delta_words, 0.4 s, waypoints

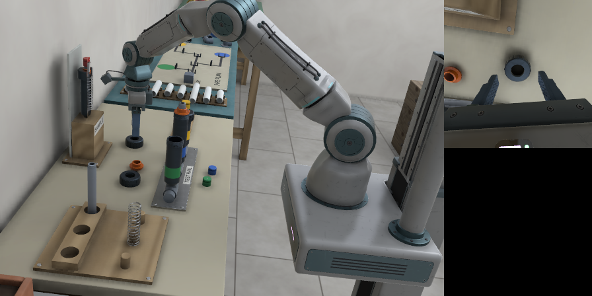R -190 589 1281, 1 100 -1, -18 1 98, 68. Camera 1469, 5 44 90, 99 -12 0

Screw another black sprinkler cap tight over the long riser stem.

R left 2 down 41 tipaway 0
